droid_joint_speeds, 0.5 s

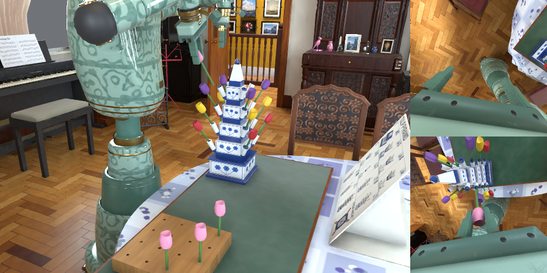R joints 68 72 -49 136 133 -104 -71, 330 -232 433, 12 33 -94, -20 -91 -35, 24. L joints 97 76 -83 125 -125 122 -172, 346 340 422, 0 0 -100, 1 -100 0, 110. Torso joints 441. Base. Camera 506 -1281 568, -14 93 -34, 99 15 1

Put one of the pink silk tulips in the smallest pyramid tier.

[0.09, -0.22, -0.08, -0.01, -0.05, -0.08, 0.23, 0.82, 0.00, 0.00, 0.00, 0.00, 0.00, 0.00, 0.00, 0.00, 0.000, 0.000, 0.000, 0.000]
